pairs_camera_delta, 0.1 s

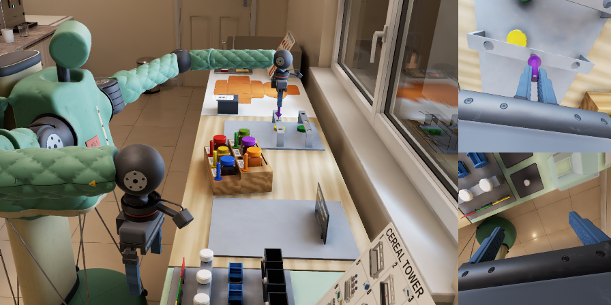R -157 217 862, -2 90 43, -17 42 -89, 110. L 235 -229 2124, -2 90 43, -1 43 -90, 11. Base. Camera 860, 2 -90 -43

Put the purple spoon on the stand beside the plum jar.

R: position x=+0 y=+0 z=+0 | L: position x=-5 y=-40 z=-34 grip=-11 | base forward=+0 left=+0 turn_left=+0.0
